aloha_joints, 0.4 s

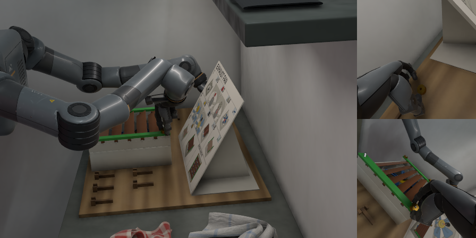R joints 62 43 -54 95 106 -67 -49, 539 15 134, -1 12 -99, -23 97 12, 16, tips 16 31 123, 25 64 124, 6 62 124, -13 40 63. L joints 42 33 -14 60 49 -62 -17, 734 330 34, 0 0 -100, -93 37 0, 22, tips 17 -19 108, 26 -73 109, 6 -44 75, -13 -40 67. Torso joints 628. Base. Camera 497 -1497 741, 5 93 -36, 100 -8 -5
[0.737, 0.574, -0.253, 1.041, 0.852, -1.080, -0.291, 0.23, 0.017, -0.019, 0.108, 0.026, -0.073, 0.109, 0.006, -0.044, 0.075, -0.013, -0.040, 0.067, 1.077, 0.759, -0.945, 1.667, 1.851, -1.170, -0.862, 0.17, 0.016, 0.031, 0.123, 0.025, 0.064, 0.124, 0.006, 0.062, 0.124, -0.013, 0.040, 0.063, 0.628, 0.000, 0.000, 0.000]

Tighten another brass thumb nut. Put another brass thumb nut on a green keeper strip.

[0.739, 0.574, -0.253, 1.039, 0.852, -1.080, -0.291, 0.24, 0.017, -0.019, 0.108, 0.026, -0.073, 0.109, 0.006, -0.044, 0.075, -0.013, -0.040, 0.067, 1.019, 0.942, -1.093, 2.029, 1.224, -0.815, 0.113, 0.01, 0.018, 0.046, 0.118, 0.024, 0.057, 0.123, 0.006, 0.055, 0.121, -0.013, 0.041, 0.062, 0.628, 0.000, 0.000, 0.001]
